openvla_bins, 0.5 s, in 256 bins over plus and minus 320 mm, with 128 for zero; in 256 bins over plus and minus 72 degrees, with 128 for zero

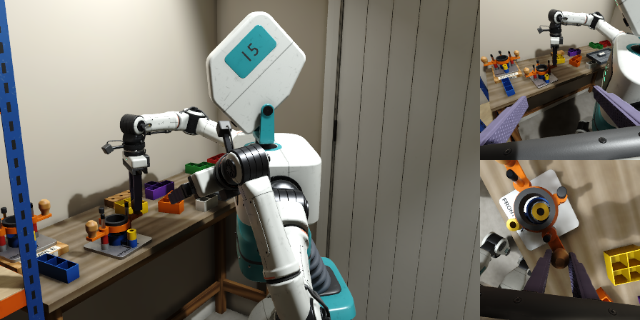R -330 141 1561, -1 96 28, -44 -26 86, 32. L -85 62 1090, -38 21 90, 85 -30 43, 128. Base. Camera 1515, 0 -96 -28

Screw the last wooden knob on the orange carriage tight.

128 128 128 126 224 156 59 128 128 128 128 128 128 255 128 128 128
